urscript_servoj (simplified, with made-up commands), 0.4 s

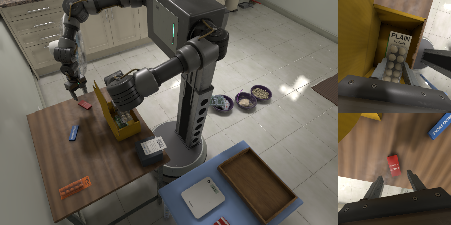R joints 83 22 -126 76 -51 3 30, 560 -253 880, 0 1 -100, 89 45 0, 66. L joints 83 7 -122 106 -48 -17 95, 396 21 912, 0 -21 -98, -100 -2 0, 43. Torso joints 886. Base. Camera 598 782 1827, -35 -53 -77, -86 51 4
right: servoj([1.4489, 0.3904, -2.1913, 1.3193, -0.8926, 0.0460, 0.5149])
right: rq_move(103)
left: servoj([1.4439, 0.1195, -2.1226, 1.8563, -0.8377, -0.2980, 1.6557])
left: rq_move(154)
set_torso([0.886])
set_base([0.000, 0.000, 0.0000])

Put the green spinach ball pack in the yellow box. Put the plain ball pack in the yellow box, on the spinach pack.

right: servoj([1.4398, 0.3869, -2.1949, 1.3145, -0.8844, 0.0364, 0.5115])
left: servoj([1.4219, 0.0543, -2.1085, 1.7729, -0.8454, -0.2750, 1.6565])
left: rq_move(160)
set_base([0.000, 0.000, 0.0002])
